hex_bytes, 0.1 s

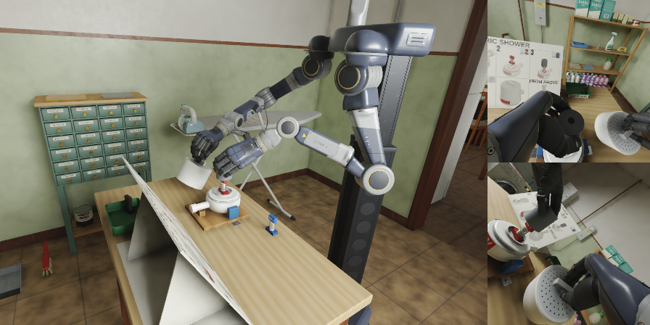R -147 403 1004, -47 82 -33, -28 -50 -82, 9, tips 15 33 124, 21 56 126, 4 57 125, -12 50 122, -27 53 109. L -48 357 858, -50 72 48, 70 0 72, 48, tips 15 -14 124, 21 -76 126, 4 -78 126, -12 -73 122, -27 -73 109. Base. Camera 536, 2 38 93, 100 -5 0

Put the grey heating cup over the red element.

800800800800800800FFF8008008008008008008008008008008008008008008007AD7FD853800800800A77800800800800800800800800800800800800800800800800800800
